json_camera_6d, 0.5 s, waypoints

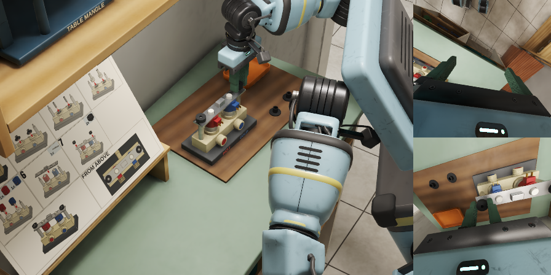R 80 -134 1498, 1 71 71, -64 55 -54, 24. L 175 92 1045, 1 70 71, -26 69 -68, 110. Base. Camera 1110, -1 -70 -71
{"right": {"position": [0.080, -0.134, 1.498], "rotation": [0.769, 0.448, -0.456, -0.639, 0.548, -0.540], "gripper": 0.024}, "left": {"position": [0.175, 0.092, 1.045], "rotation": [0.965, 0.181, -0.188, -0.261, 0.687, -0.678], "gripper": 0.110}, "base": [0.000, 0.000, 0.000]}

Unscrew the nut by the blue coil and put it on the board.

{"right": {"position": [0.080, -0.135, 1.497], "rotation": [0.977, -0.157, 0.144, 0.213, 0.691, -0.690], "gripper": 0.019}, "left": {"position": [0.175, 0.092, 1.046], "rotation": [0.965, 0.181, -0.188, -0.261, 0.687, -0.678], "gripper": 0.110}, "base": [0.000, 0.000, 0.001]}
